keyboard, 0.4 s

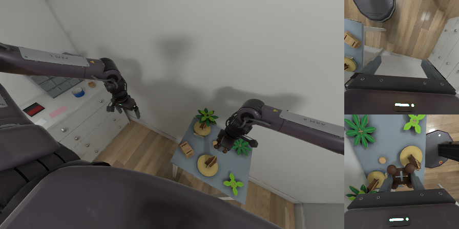R 266 592 238, 1 100 1, -52 1 -86, 47. L -248 528 401, 0 100 0, -95 0 32, 110. Base. Camera 847, 0 80 60, 100 0 0

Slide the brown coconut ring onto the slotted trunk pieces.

R> a24 f23 s41 e4 x10
